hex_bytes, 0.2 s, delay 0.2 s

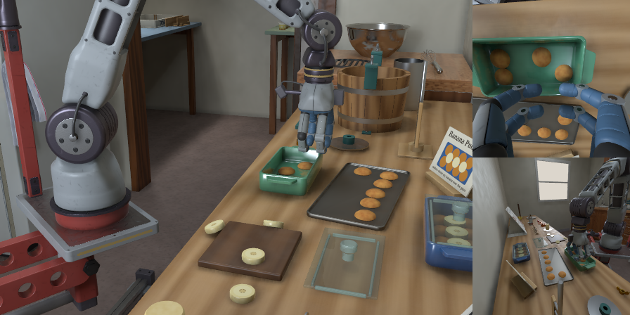R 166 365 1055, 0 100 0, 33 0 94, 23, tips 19 -20 130, 18 19 130, -18 19 130, -18 -19 131. Base. Camera 422, 0 34 94, 100 1 0

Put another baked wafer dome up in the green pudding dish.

67C882859800800800CFE800800800800800800800800800800800800800800800
